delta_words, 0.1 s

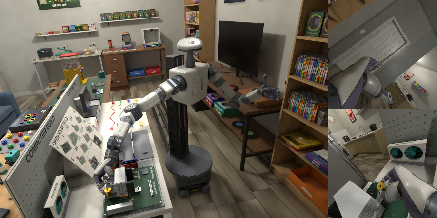R -295 680 647, 41 55 -73, -88 4 -47, 7, tips 13 33 123, 16 65 126, 7 44 64, -10 41 57, -22 42 52. L 588 490 1144, -73 -17 -66, -68 19 70, 96, tips 15 12 123, 21 -106 124, 4 -106 125, -13 -107 122, -28 -104 102. Base. Camera 740, -3 43 90, 100 8 0

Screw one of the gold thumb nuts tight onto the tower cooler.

R left 2 down 1 cw 7 close 7t506530486i507464481m500501499r499501499l500500500 L right 0
